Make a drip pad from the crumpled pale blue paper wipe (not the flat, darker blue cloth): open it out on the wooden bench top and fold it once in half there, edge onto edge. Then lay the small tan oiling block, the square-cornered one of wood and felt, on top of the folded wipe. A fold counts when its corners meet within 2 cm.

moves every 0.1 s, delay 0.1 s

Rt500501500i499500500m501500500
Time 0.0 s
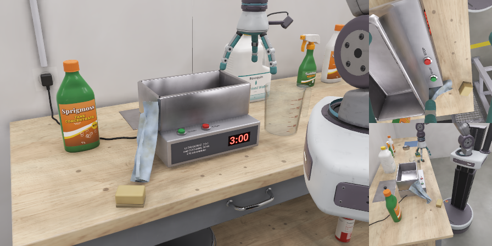C524 R540552452500600501465501406119t500431623i559534623m441534623e558466407

R491505492500505500500t500512500i490494500m510494500
R477513480500513500500
R468517472500518500500t500511499i491495499m509495499
R465519469500520500500t500507499i491495499m509495499
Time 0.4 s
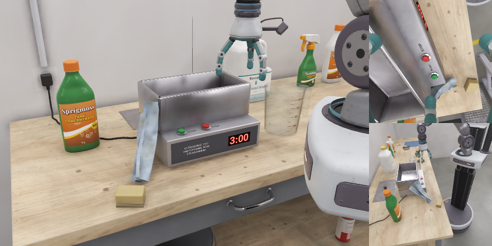C524 R531557445500600501451500413100t500443623i549528623m451528623e553466405

R465519469500520500500t500506500i490494500m510494500
R466519470500520500500t500505500i496497500m504497500
R466519470500520500500t500505500i496498500m504498500
R466520471500520500500t500502500i499499500m501499500
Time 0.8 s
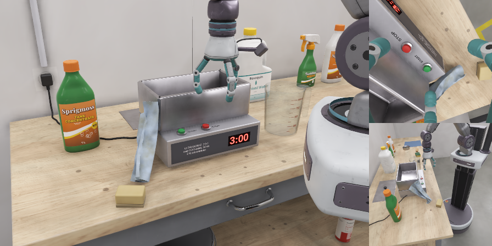C524 R518564434500600500430500429084t500450623i542524623m458524623e546467403

R466521471500519500500t500505501i486492499m514492499
R466522472500519500500t500502500i499499500m501499500
R466523473500519500500t500506500i492495500m508495500
R466524475500518500500t500501499i505503500m495503500
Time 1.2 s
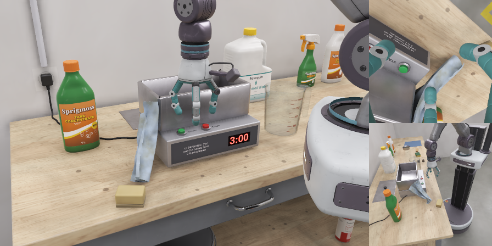C524 R501575420500600500411500455072t500454623i536521623m464521623e531474399

R467526476500517500500
R467528477500517500500t500498500
R467529478500516500500
R467529479500515500500
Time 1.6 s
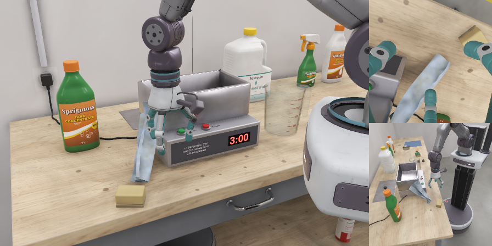C524 R486587410501600500402501479077t500454623i539522623m461522623e517485395

R468530479500515501500
R468530480501516501500
R477522486500512501500
R490510494
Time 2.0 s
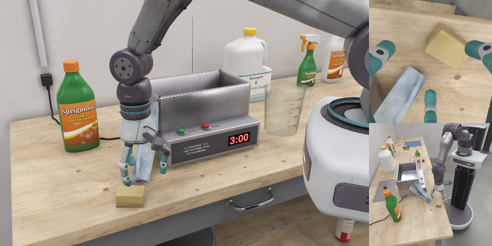C524 R473599401501600500400501500078t500454623i539523623m461523623e508498390

hold
hold
hold
R501500501500500500500
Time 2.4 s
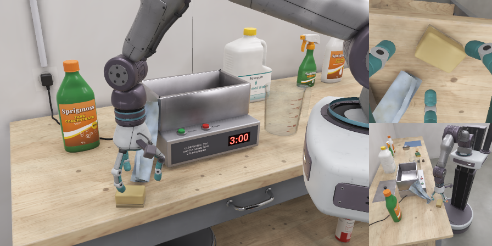C524 R472599401500600500400500501078t500454623i539523623m461523623e507499390

R500503500t500502500i498499500m502499500
R500514499500501500500i499499500m501499500
R499525498500502500500
R500527499
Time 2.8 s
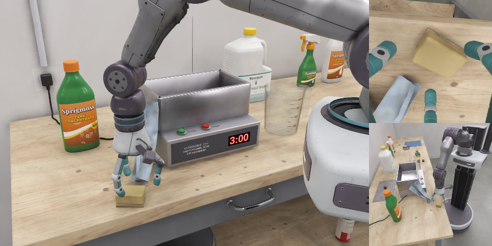C524 R472605400501600500400501502075t500456623i538522623m462522623e505504390

R500522500
R501511501
hold
hold
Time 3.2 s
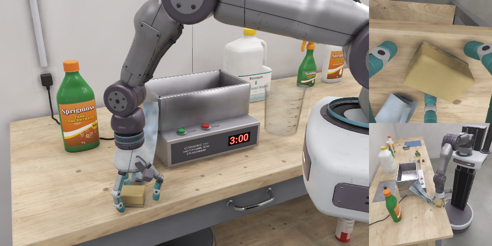C524 R471611400501600500400501503075t500456623i538522623m462522623e504508390

Rt500506500i494496500m506496500
R501500500t500511500i489494500m511494500
Rt500512500i489494500m511494500
Rt500512500i490494500m510494500
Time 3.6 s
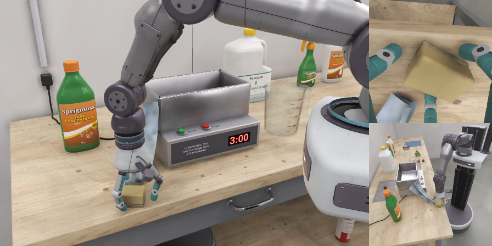C524 R471611400501600500400501503056t500465623i530517623m470517623e504509390

Rt500503500i497498500m503498500
Rt500507498i490494497m510494497
Rt500502499i497499499m503499499
Rt500508498i491495497m509495497
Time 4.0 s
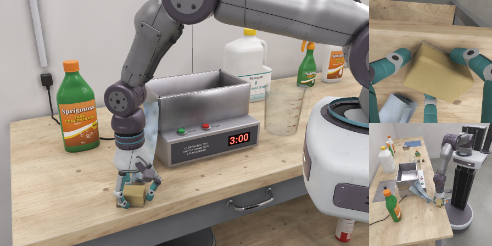C524 R471611400501600500400501503044t500472622i525514623m475514623e504509390

Rt500511497i486492495m514492495
Rt500512496i483490493m517490493
hold
hold
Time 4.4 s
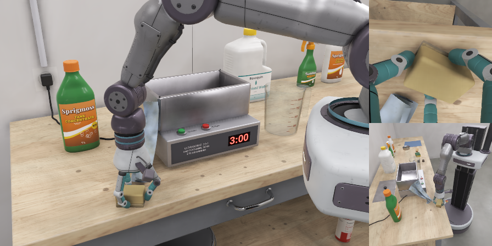C524 R471611400501600500400501503040t500475622i524514622m476514622e504509390

Rt500509497
Ri484491494m516491494
R502499501
R503498501
hold
R501499501
hold
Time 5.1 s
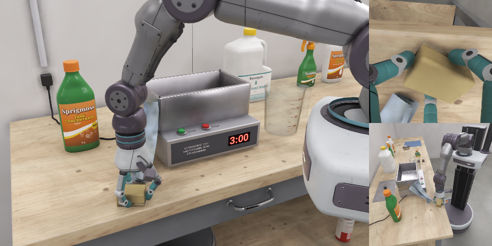C524 R472611400501600500400501503040t500475622i524514622m476514622e504508391

hold
R509493504500503501500
R521483510500507501500
R534483516500511500500t500508497i484492494m516492494
R544490520500515500500i484492494m516492494
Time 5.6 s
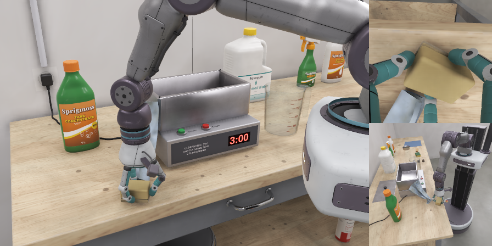C524 R475608402500600500400500507040t500475622i524514622m476514622e506503392

R549497522500516500500i484492494m516492494
R549499524500515499500t500509497i483492494m517492494
R548499525499514499500i483492494m517492494
R548500526500513500500i483492494m517492494
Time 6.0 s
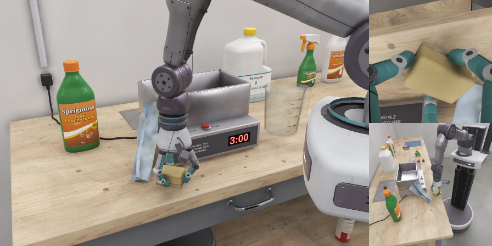C524 R498606413500600500405500532040t500475622i524514622m476514622e516495404

R547501526500512500500i483492494m517492494
R546503526500512500500i483493494m517493494
R534508519500509500500t500508497i484493494m516493494
R517514509t500508498i485493495m515493495
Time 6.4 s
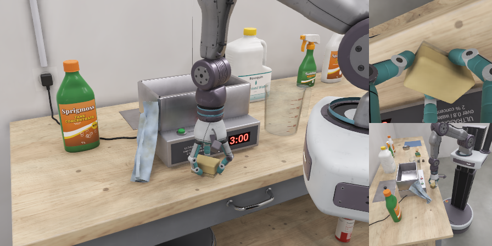C524 R516606422500600500412500547040t500475622i524514622m476514622e525494414

R505513503500501500500t500504499i492497498m508497498
R501507501500501500500t500499500i500500501m500500501
Rt500498500i502501500m498501500
Rt500496500i503502500m497502500
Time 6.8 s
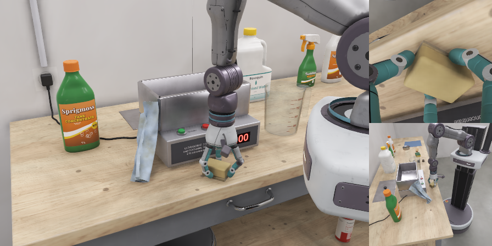C524 R520611425500600500414500551043t500474622i525515623m475515623e526498419

Rt500487500i510506499m490506499
Rt500488501i510506500m490506500
Rt500490501i507504500m493504500
hold
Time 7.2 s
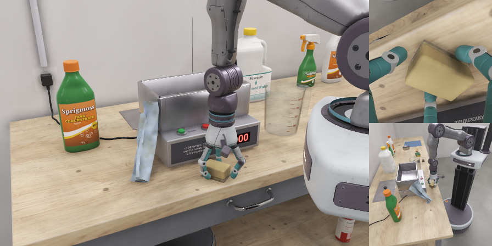C524 R520611425500600500414500551061t500464622i533519623m468519623e526498419

hold
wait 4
R500500499
hold
hold
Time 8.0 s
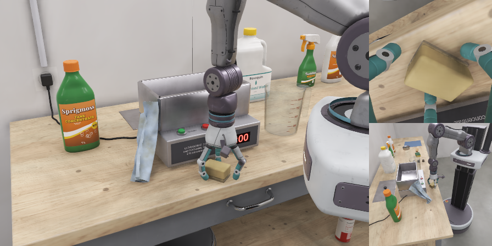C524 R520611424500600500414500551067t500460623i535520623m465520623e526498418

R501497500t500499500m499501500
R500482500t500498500i502501500m498501500
R498467499500498500500t500498500
R487466493500492500500
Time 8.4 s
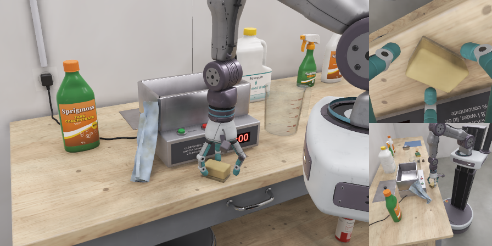C524 R519604424500600500413500550070t500458623i536521623m464521623e528491416

R474474486500486500500t500499500
R463486480500481500500
R457495479500478499500
R455501482499477499500
